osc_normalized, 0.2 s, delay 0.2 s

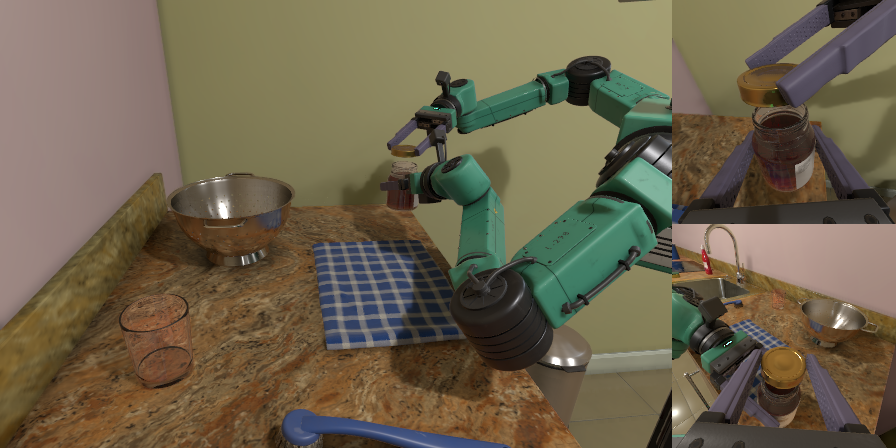R 500 45 194, 8 92 -38, 100 -8 0, 58. L 507 40 108, 79 -50 -34, -53 -85 0, 69. Camera 67 819 401, 57 -71 -40, -78 -63 1

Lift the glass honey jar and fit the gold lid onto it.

[-0.008, 0.003, -0.001, 0.000, 0.000, 0.000, -0.21, 0.000, 0.000, 0.000, 0.000, 0.000, 0.000, -0.45]
